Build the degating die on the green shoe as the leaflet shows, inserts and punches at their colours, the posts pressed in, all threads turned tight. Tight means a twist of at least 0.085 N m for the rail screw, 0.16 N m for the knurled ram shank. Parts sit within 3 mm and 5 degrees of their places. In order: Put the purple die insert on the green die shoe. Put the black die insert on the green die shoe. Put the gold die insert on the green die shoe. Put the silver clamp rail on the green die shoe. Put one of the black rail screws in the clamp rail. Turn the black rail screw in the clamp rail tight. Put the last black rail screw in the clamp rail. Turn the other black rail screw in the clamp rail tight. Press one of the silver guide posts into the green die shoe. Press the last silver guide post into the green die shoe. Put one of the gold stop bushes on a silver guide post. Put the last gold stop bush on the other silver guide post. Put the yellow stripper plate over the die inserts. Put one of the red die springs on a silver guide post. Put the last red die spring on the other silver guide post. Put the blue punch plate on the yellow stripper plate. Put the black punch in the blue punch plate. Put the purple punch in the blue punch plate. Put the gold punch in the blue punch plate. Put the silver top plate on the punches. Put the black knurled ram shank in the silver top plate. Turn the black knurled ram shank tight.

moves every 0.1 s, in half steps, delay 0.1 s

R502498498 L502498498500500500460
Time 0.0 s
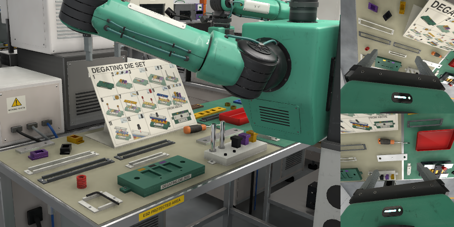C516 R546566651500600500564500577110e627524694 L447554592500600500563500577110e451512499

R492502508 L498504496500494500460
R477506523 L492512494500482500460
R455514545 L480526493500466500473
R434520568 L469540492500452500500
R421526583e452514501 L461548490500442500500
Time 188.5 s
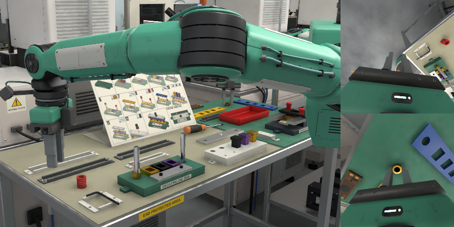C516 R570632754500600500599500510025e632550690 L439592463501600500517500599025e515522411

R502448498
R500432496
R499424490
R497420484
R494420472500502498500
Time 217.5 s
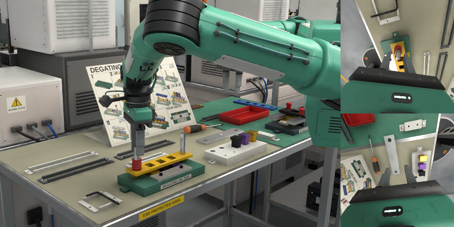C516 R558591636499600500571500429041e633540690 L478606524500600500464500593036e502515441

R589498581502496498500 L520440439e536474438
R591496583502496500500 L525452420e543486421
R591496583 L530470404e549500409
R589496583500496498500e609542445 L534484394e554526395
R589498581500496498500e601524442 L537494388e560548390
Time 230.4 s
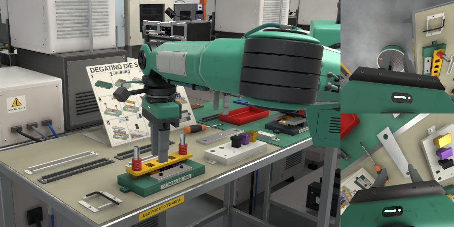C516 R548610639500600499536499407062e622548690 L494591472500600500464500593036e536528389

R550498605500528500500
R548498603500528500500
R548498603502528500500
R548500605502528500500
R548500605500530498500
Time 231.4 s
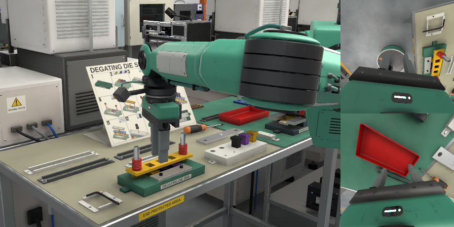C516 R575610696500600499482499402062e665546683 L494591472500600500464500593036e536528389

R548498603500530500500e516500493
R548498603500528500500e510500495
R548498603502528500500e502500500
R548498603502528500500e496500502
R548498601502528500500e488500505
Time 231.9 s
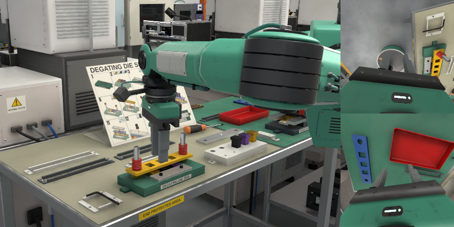C516 R589610725500600499456499410062e669546681 L494591473500600500464500593036e536528390

R546504599502528500500e481502509
R544514596502528500500
R539530584502524498500
R532548570502520498500
R521554547502514500500
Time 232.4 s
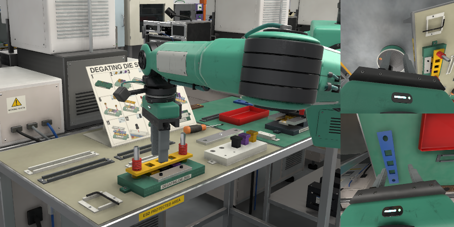C516 R601615750501600499435500424062e664546683 L494591473500600500464500593036e536528390

R509548521
R502532506
hold
hold
hold
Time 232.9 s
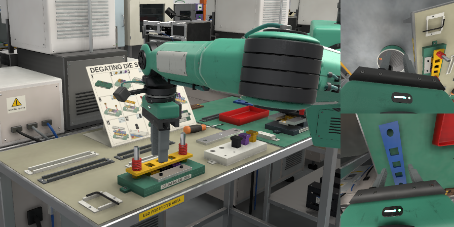C516 R603624756501600500432500427062e659546685 L494591473500600500464500593036e536528389

R502498498
hold
hold
R500496494
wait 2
R502498496
hold
R502498498
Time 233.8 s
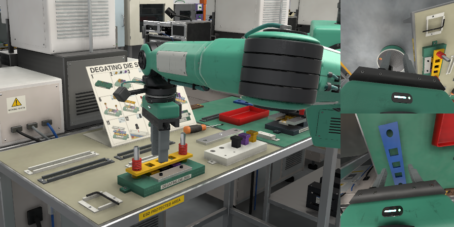C516 R603624755501600500432501427062e659546685 L494591473500600500464500593036e536528390

R502510500
R504522500
R504532500
R502534500
R502528500502500500500
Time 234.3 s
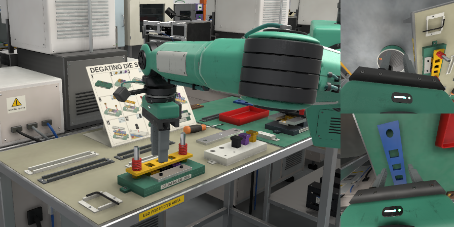C516 R603629755501600500432500427062e658547686 L494591473500600500464500593036e536528390

R502516498
hold
hold
R502498498
hold
R500498498500500500460
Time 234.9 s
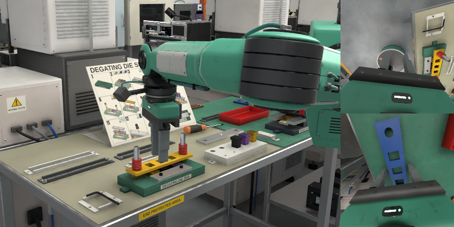C516 R604634755501600501432501427062e657547686 L494591473500600500464500593036e536528390

R500496498500500500460
R502496498500500500460
R502496498500500500490
R502494498500500500490
R502478498500500500490
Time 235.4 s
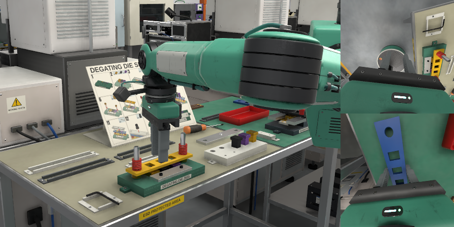C516 R604634755501600501432501427048e656547686 L494591473500600500464500593036e536528390

R502454498
R500428496
R500408494
R497400488500498502500
R493402480500496502500e520502493 Le496500502
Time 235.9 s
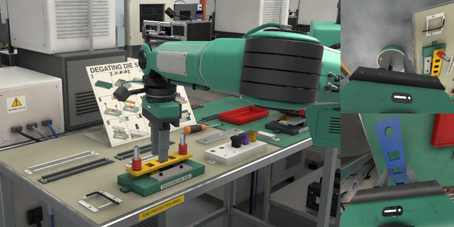C516 R603618755501600500432501427048e660546685 L494591473500600500464500593036e536528389

R486404467500494500500
R475408449500490500500
R466424426500486500500
R454442403500480500500
R445464387500478500500
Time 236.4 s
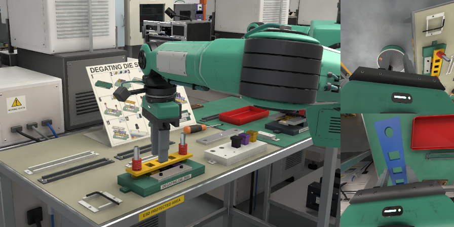C516 R597597742501600501439501421048e667545682 L494591473500600500464500593036e536528389

R441484377500476500500e506504500
R438494373498474500500e500504500
R438496371498474500500e488502507
R440496371498476500500e479500509
R438496371498474500500e467502514
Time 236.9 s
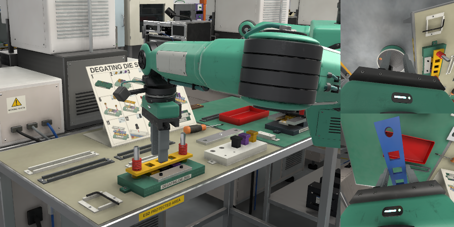C516 R580594710501600501459501409048e668546682 L494591473500600500464500593036e536528389

R438494371498474502500
R438496371498474502500
R438496371498474500500
R438496371500474500500
R438496371500474500500
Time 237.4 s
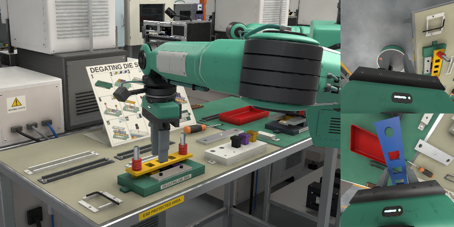C516 R563594677500600501481501402048e656546686 L494591473500600500464500593036e536528389

R438496369498474500500e393500518
R438496369498476500500e383496513 Le498496502
R440496371498476500500e372496506
R440494371498474500500e366498498
R438496371498474500500e357496486
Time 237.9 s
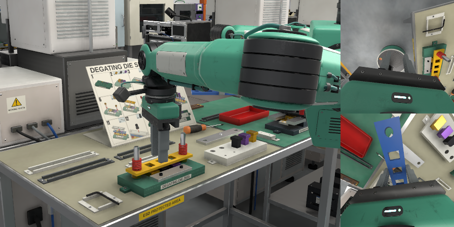C516 R545594643500600501504501400048e628546690 L494592473500600500464500593036e536528389

R440496373500474500500e352498475
R440496371500474502500e354496463
R440496371498474502500e355496449
R440496373498476500500e360500440
R440494373498476500500e365500428
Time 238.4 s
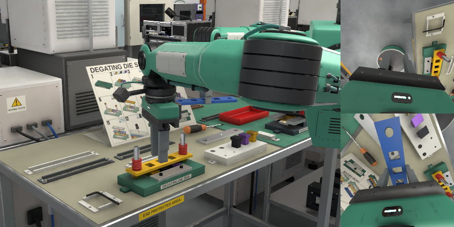C516 R528595610500600501528501404048e590545683 L494592472500600500464500593036e536528389

R440496373498474502500e373498417
R440496373500474500500e380496409
R440494373500476500500e390496402
R440496373498476500500e402500398
R441496375498474502500e411500391
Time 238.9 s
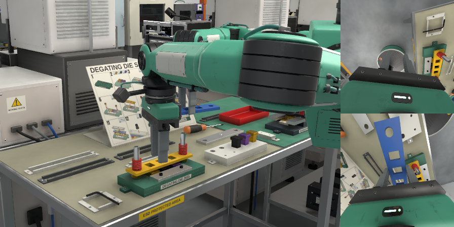C516 R511594576500600501549500413048e556544660 L494592472500600500464500593036e536528389

R443496377498474502500e421500386
R445500381498476502500e433496386
R450506395498480500500
R459510410500482500500
R475516447
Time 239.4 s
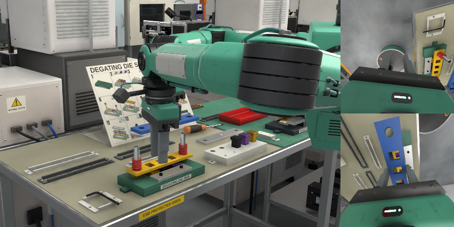C516 R495596546500600500566500425048e536544631 L494592472500600500464500593036e536529389

R493526482498496502500
R500520502
R502510504
R504502500
hold
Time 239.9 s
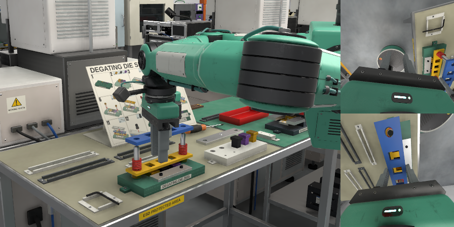C516 R492602541499600500569500427048e533547625 L494592472500600500464500593036e536529389

hold
R502494502
hold
hold
hold
R504494504
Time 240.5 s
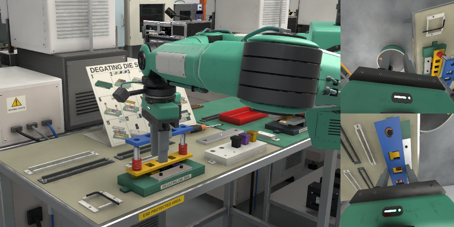C516 R493602541500600500569500427048e533547624 L494592472500600500464500593036e536529389

R504494506
hold
hold
hold
R502500498
R502508498
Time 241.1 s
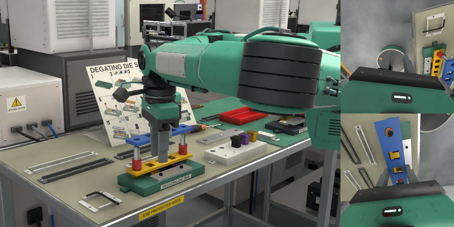C516 R493602542500600500569500427048e534547625 L494592472500600500464500593036e536529389

R502514500
R502518502502502500500
R502526502
R502534502500500500500
R504528502
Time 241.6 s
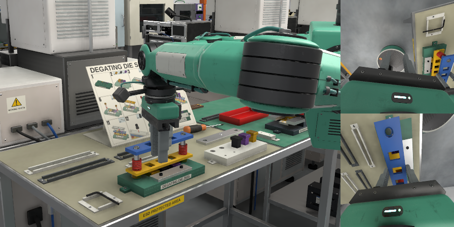C516 R492609541500600501568501427048e533550624 L494592472500600500464500593036e536529389

R502516502
R502504502
R504498500
hold
hold
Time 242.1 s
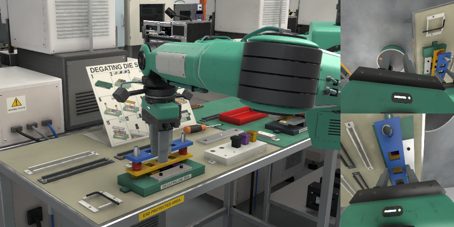C516 R492613541500600500568500427048e533553624 L494592472500600500464500593036e536529389

R502498502500500500510
R502498502500500500508
hold
hold
R502496502
R504478504
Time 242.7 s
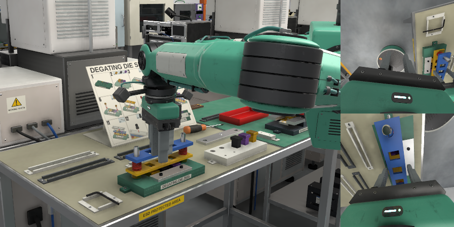C516 R492613541500600500568500427056e533553624 L494592472500600500464500593036e536529389

R503456510500500500490
R502444534500498500500
R502442562498496500500
R506462596500494500500
R517484615500492500500
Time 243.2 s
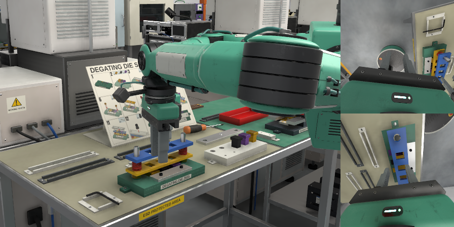C516 R493603548500600500569500428046e536548630 L494592472500600501464499593036e536529389

R545496614500492500500
R570500600500492500500
R585510579500492500500
R584522561500492498500
R558532537
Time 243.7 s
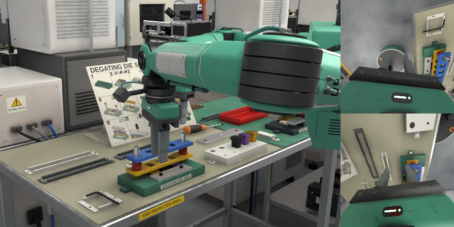C516 R506602575499600500575500433046e552548656 L494592472500600500464500593036e537529389

R529536516
R510524505
hold
hold
hold
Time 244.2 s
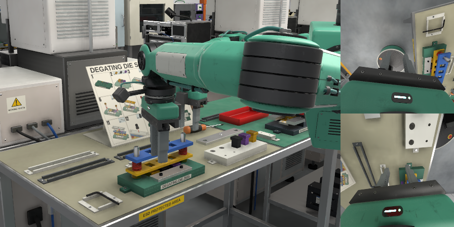C516 R514608580500600500576500435046e558551662 L494592472500600500464500593036e536529389

B497503497
B490512489
B480524478
B471534469
B466540463
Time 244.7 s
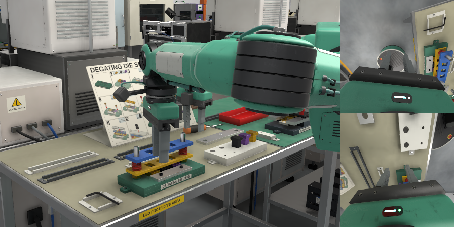C516 R520609578501600499573499431046e565551658 L495592471500600500469500595036e535529386

B466540463
B470536467
R498502504500500500500 B477527475
R498502506 B487515485
hold
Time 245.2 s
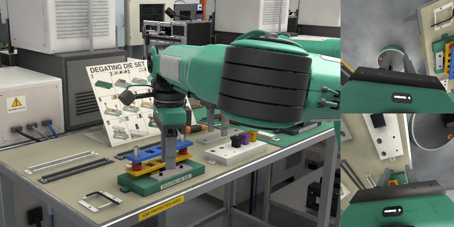C516 R537608566500600500564500423046e591551641 L499592463500600501480499598036e528529376

hold
hold
hold
hold
hold
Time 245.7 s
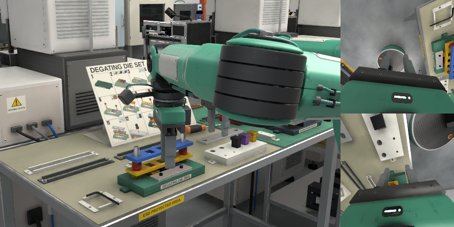C516 R537608567500600500564500423046e593551640 L499592464500600500480500598036e527529375

hold
hold
hold
hold
R515498515
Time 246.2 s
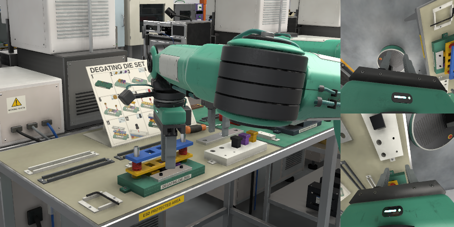C516 R537608567500600500564500423046e593551640 L499592464500600500480500598036e527529375

R528498532500498500500
R545502555500496500500
R560506573500494500500
R565506580500494500500
R563506574500494500500
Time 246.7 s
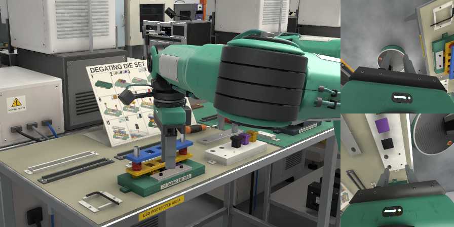C516 R547609580500600500567500425046e606552648 L499592464500600500480500598036e527529375

R547506557
R530504536500496498500
R515500517
hold
hold
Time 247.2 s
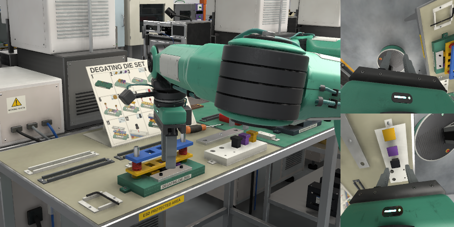C516 R556610591501600500569499428046e623552654 L499592464500600500480500598036e527529375

hold
hold
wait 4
R498512502500502502500
R494526504e496504498
R496536504
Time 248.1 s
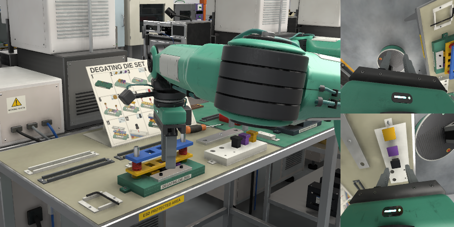C516 R556612591500600500568500427046e623552654 L499592464500600500480500598036e527529375

R496538504500500502500
R500532502
R502520500
R502508500
hold
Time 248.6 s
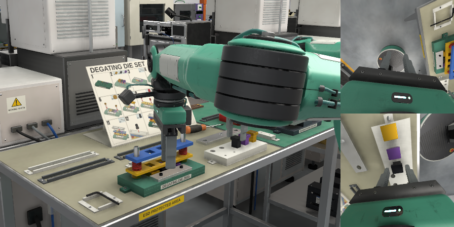C516 R555620592500600500568500427046e623555654 L499592464500600500480500598036e527529375

hold
R502498500500500500460
R502498500500500500460
R502498500500500500468
hold
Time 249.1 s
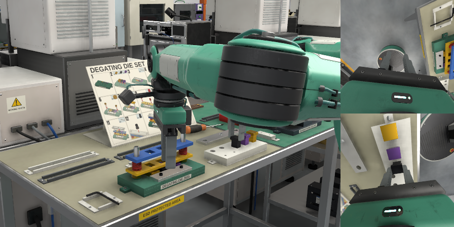C516 R555620592500600500568500427032e623556654 L499592464500600500480500598036e527529375

R502490500
R502476500
R502462500
R502452500
R502450498
R500450498
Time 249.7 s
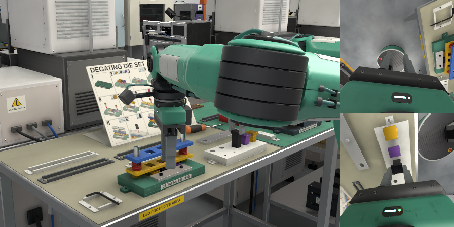C516 R555614592500600500568500427032e623553654 L499592464500600500480500598036e527529375

R496446496
R494444494
R489438491
R483436483
R472436474e459466486
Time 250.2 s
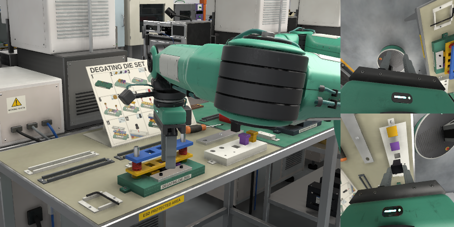C516 R553599590500600500568500427032e621547654 L499592464500600500480500598036e527529375

R462440464
R447448453
R432462442
R420476433
R413488425
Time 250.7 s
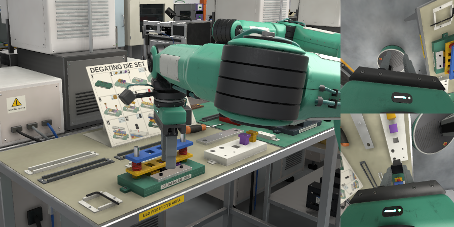C516 R540585580500600500568500427032e604539646 L499592464500600500480500598036e527529375

R409496421
R409498421e407494421
R409500423e415494417
R409500423e421494411
R413504425
